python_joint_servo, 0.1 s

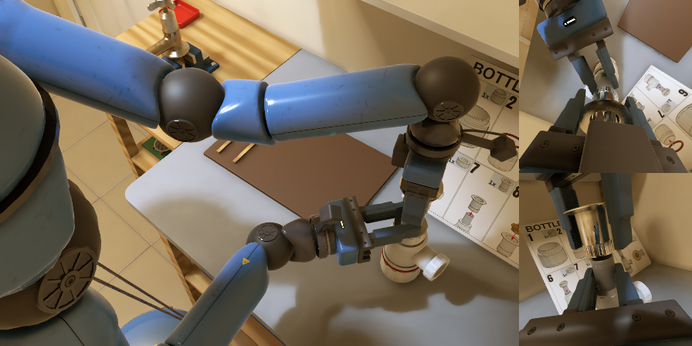R joints -21 -13 99 -93 -47 -85, 534 -216 162, 90 -44 0, -44 -90 0, 31. L joints -43 55 49 0 -104 164, 542 -219 218, 0 0 -100, 86 51 0, 62. Torso joints 698. Camera 135 -481 884, 30 54 -79, 81 -58 -9
right.servo_j([-0.368, -0.220, 1.728, -1.626, -0.824, -1.483])
right.gripper.move(0.031)
left.servo_j([-0.754, 0.951, 0.861, 0.003, -1.810, 2.861])
left.gripper.move(0.062)
torso.move(0.698)

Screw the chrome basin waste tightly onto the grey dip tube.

right.servo_j([-0.368, -0.220, 1.727, -1.626, -0.823, -1.482])
right.gripper.move(0.020)
left.servo_j([-0.754, 0.947, 0.851, 0.003, -1.797, 2.861])
left.gripper.move(0.050)
